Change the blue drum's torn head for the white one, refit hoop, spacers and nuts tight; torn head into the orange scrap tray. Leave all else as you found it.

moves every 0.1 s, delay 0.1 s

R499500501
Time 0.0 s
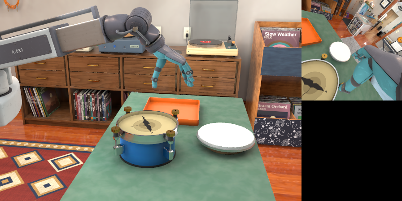C520 R517574502500600500597500525093t515490622i521603619m504605623r487605619l472601598e466531501

Rm500499500
Ri498500500m500485501r500493502l500498501
Ri496500500m500461494r500464501l501481507
Ri495500500m501442477r501441485l504457503
Rm502447465r503437465l509439482
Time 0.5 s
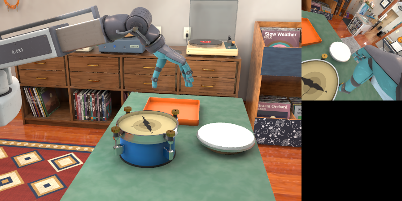C520 R517574502500600500597500525092t515490622i520603619m504590624r487596622l472597601e466531501

Rm502468469r505459461l509450468
Ri499500500r503482470l507472469
Rm501496493r501497490l503491482
Rr500499497l502498494
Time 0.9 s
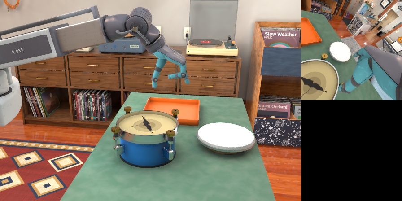C520 R517574502500600500597500525066t515490622i516603619m506538589r491533585l480535578e466531501

Rr500499496l501499497 B497503500
Rr500499496l501500499 B489511500
B478521500
B470530500
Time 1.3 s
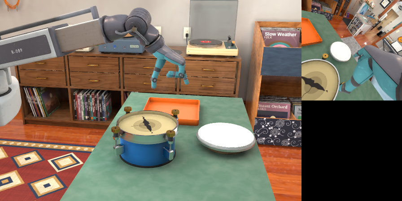C520 R515575503500600500597500525065t515490622i516603619m506536587r491531579l482532571e464530502

B465534501
B465534501
B468531500
B475525499
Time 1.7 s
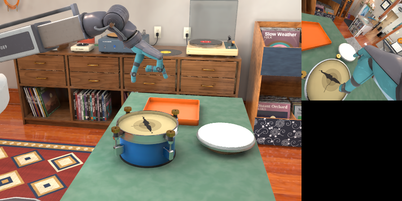C520 R497572515501600499597499525065t515490622i516603619m506536587r491532579l482533571e448531512

B486513500
hold
hold
hold
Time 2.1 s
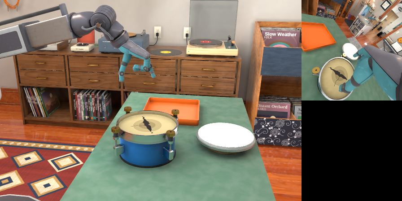C520 R489574518501600500597500525065t515490622i516603619m506536587r491532579l482533571e440532515

hold
hold
hold
R500496500500505500500t500502500i500499500
R500490499500510500500t500506500i500496501
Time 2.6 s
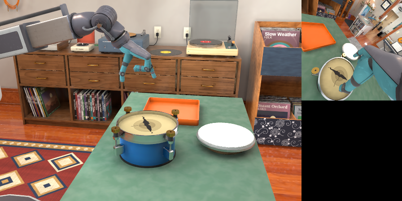C520 R489574518500600500597500525065t515490622i516603619m506536587r491532579l482533571e440531515

R498487496500515500500t500509500i499493502
R495487493500518500500t500510500i499491503
R492492490500521500500t500511500
R490500487499522500500t500511500i500494502
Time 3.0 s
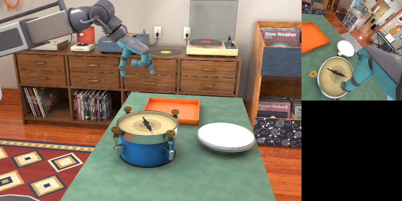C520 R488568516501600500600499505053t515498622i515597620m506536587r491532579l482533571e438527518

R488507485499526501500t500511500i500493501
R487512484500530501500t500509500i500491501
R488516484500533500500t500507500i500489501
R488517485499533500500t500505500i500491501
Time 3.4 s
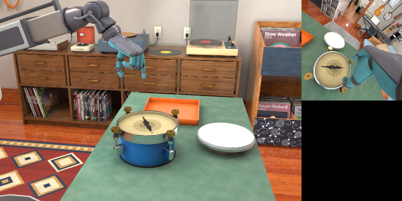C520 R483570510500600500594500467036t515511622i515588622m506536587r491532579l482533571e433528522

R489518486499533501500t500504500i500491501
R490519486499534501500t500504500
R490520486499534501500t500505500i500498500
R490520487499534501500t500505500i500497500
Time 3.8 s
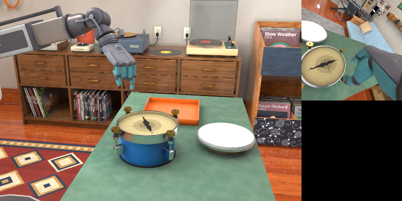C520 R479577504501600500567500426025t515517622i515577623m506536587r491532579l482533571e433534527

R490520488500534501500t500500499i500491499r500500498
R491521487500534501500t501512496i502478496m500499497r500499496l501499497
R490523487500534501500t500498500i500499500m500501500r500500499l500500501
R491525488500533501500t500500501m500500501l500500501
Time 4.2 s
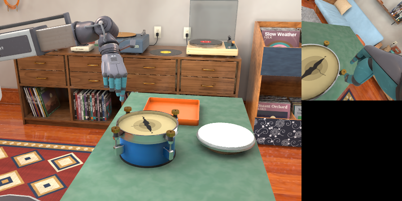C520 R474585498501600500523500403016t515521621i515567623m506536586r491532578l482532570e439541529

R491524489500530501500t500497502
R493523490500527502500t500500501m500500501
R495521493500521502500t500501500
R498517496500515501500
